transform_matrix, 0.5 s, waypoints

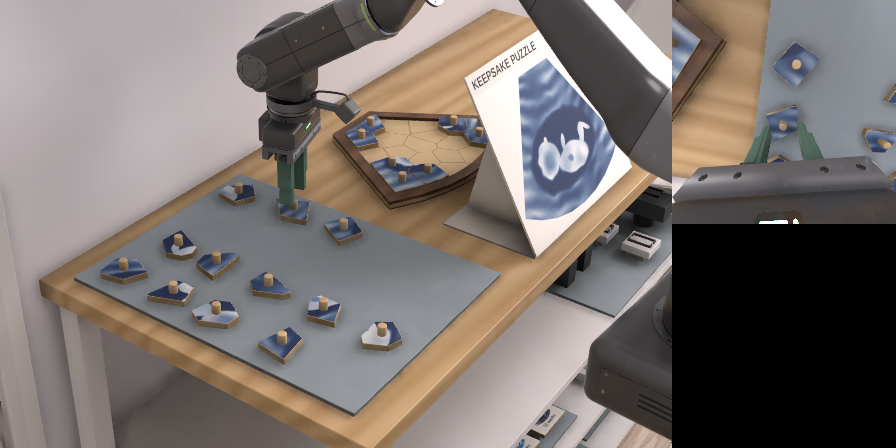R 686 69 50, 0 0 -100, -37 93 0, 37. Base. Camera -273 1090 874, 55 -64 -53, -76 -65 1
matrix: -0.930 -0.367 -0.001 0.686 -0.367 0.930 0.000 0.069 0.001 0.000 -1.000 0.050; gripper: 0.037
base: 0.000 0.000 0.000

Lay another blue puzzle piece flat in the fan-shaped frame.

matrix: -0.930 -0.367 -0.001 0.687 -0.367 0.930 0.000 0.069 0.001 0.000 -1.000 0.032
